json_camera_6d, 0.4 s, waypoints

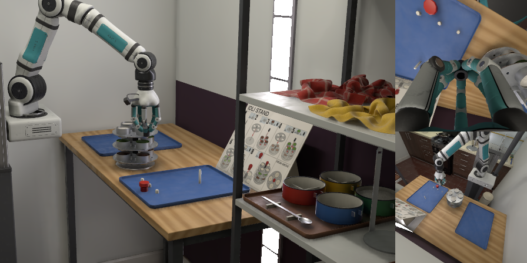R -195 -13 2119, -1 97 23, 4 -23 97, 18, tips 0 -16 146, 15 -5 146, 10 14 146, -11 15 146, -17 -5 146. Base. Camera 707, 2 -97 -24
{"arm": {"position": [-0.195, -0.013, 2.119], "rotation": [-0.999, -0.020, 0.041, 0.044, -0.234, 0.971], "gripper": 0.018, "thumb": [0.000, -0.016, 0.146], "index": [0.015, -0.005, 0.146], "middle": [0.010, 0.014, 0.146], "ring": [-0.011, 0.015, 0.146], "little": [-0.017, -0.005, 0.146]}, "base": [0.000, 0.000, 0.000]}

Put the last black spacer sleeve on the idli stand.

{"arm": {"position": [-0.239, -0.095, 2.236], "rotation": [-0.978, -0.063, 0.199, 0.208, -0.235, 0.949], "gripper": 0.004, "thumb": [0.000, -0.009, 0.142], "index": [0.003, -0.003, 0.140], "middle": [0.002, 0.005, 0.140], "ring": [-0.004, 0.005, 0.140], "little": [-0.007, -0.001, 0.140]}, "base": [0.000, 0.000, 0.000]}
